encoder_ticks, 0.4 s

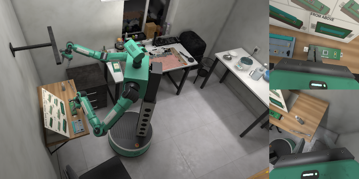R joints 58 20 -21 62 -125 94 -48, 798 -248 1012, 24 44 -87, 89 -46 1, 70. L joints 36 32 -50 108 20 -100 76, 600 212 869, 42 22 -88, 47 -88 0, 4. Torso joints 683. Base. Camera 95 1255 2459, -3 -66 -75, -99 -8 11
2709,2276,1811,2755,622,3123,1498,70,2457,2412,1483,3281,2278,914,2908,4,683,0,0,2048

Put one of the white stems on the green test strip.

2709,2276,1811,2754,622,3123,1497,70,2447,2401,1474,3256,2260,941,2910,0,683,0,0,2048
